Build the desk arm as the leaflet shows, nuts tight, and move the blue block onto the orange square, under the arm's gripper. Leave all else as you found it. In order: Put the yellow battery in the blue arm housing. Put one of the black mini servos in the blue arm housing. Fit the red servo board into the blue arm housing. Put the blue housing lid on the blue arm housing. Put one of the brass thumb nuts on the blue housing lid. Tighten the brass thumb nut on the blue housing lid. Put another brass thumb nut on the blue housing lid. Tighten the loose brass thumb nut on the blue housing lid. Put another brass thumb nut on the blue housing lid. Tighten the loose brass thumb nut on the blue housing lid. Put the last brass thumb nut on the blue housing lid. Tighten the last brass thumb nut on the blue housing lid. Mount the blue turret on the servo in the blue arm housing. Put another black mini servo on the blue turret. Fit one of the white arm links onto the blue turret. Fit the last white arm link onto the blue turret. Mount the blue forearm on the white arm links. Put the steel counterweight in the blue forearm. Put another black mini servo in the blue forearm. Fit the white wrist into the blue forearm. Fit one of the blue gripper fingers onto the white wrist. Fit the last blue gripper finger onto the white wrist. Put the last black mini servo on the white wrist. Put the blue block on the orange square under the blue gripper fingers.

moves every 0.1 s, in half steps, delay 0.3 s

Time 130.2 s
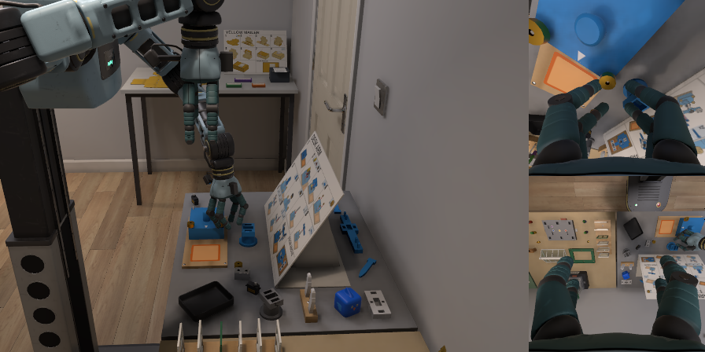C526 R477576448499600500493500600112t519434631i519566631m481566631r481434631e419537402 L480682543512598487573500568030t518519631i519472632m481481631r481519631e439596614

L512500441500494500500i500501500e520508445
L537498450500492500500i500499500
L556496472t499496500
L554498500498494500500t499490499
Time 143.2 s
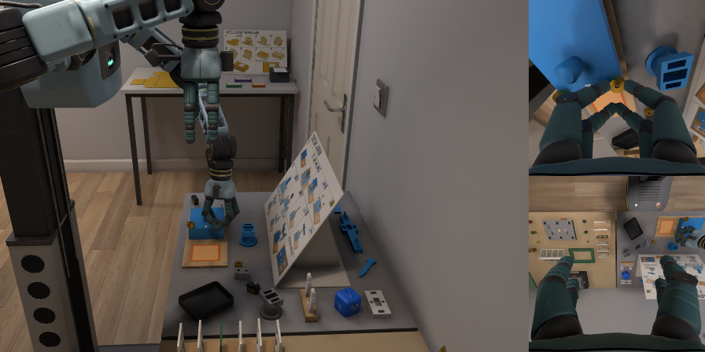C526 R477576449499600500493500600112t519434631i519566631m481566631r481434631e419537402 L475682539496598483598500479013t519515630i519485630m481494631r481503631e447591609

Lt500488495i501520491m500520489r500480488
Lt500501500i500499500m500499500r500501500
Lt500502500i500498500m500498500r500502500
Lt500504500i500496500m500496500r500504500
Lt499509501i500491500m500486500r500514500
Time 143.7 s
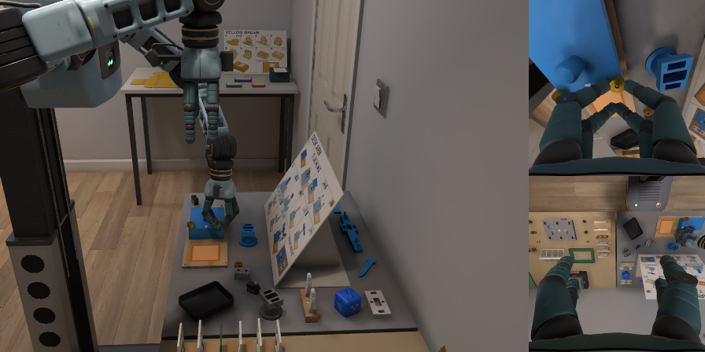C526 R477576449499600500493500600112t519434631i519566631m481566631r481434631e419537402 L475682539496598483598500480015t520516630i519485630m481493631r481504631e447591609

L498500502t499511501i500490500m500486500r500516500
Lt499505501i500496501r500514500
Lt500498500
Li500502500
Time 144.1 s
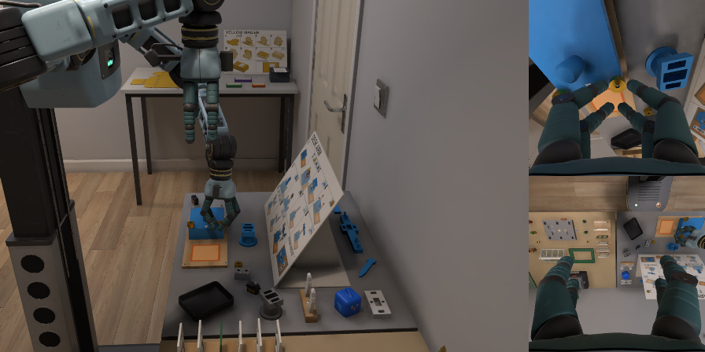C526 R477576449499600500493500600112t519434631i519566631m481566631r481434631e419537402 L475682539496598483598500479028t519523631i519479631m481486631r481512631e447591609

hold
Lt500499500
hold
hold
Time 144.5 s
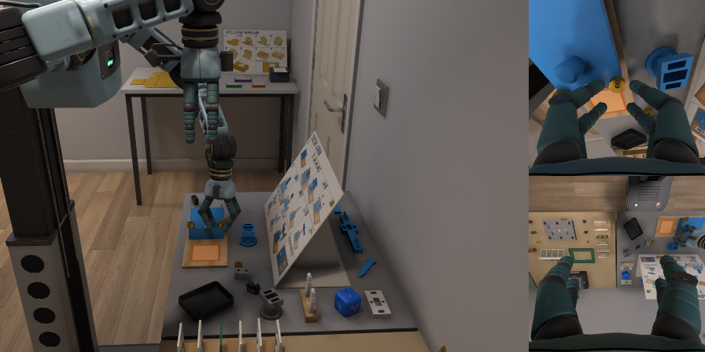C526 R477576449499600500493500600112t519434631i519566631m481566631r481434631e419537402 L475682539496598483598500479030t519523631i519477631m481477631r481523631e447591609

L505472514500490500500t500507500i500494500m500493500r500507500
L516446533500478500500
L534426566500456500500
L550422596500434500500i500497500
L562424618500420500500
L568426627500412500500
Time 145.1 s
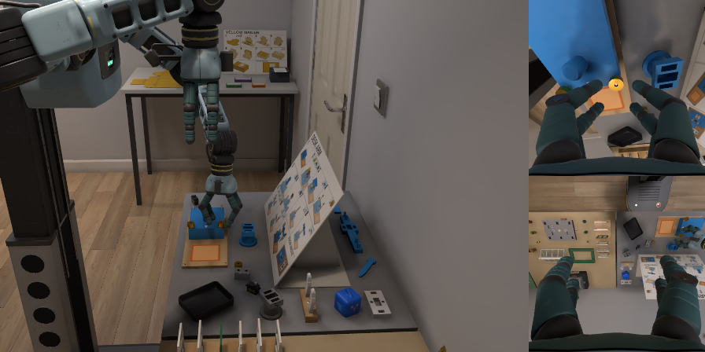C526 R477576448499600500493500600112t519434631i519566631m481566631r481434631e419537402 L477676543498598483599500489041t519529631i519472631m481471631r481529631e447589614

L569426631500410500500
L571426631500408500500
L571426631500408500500
L571426631500408500500e474454552
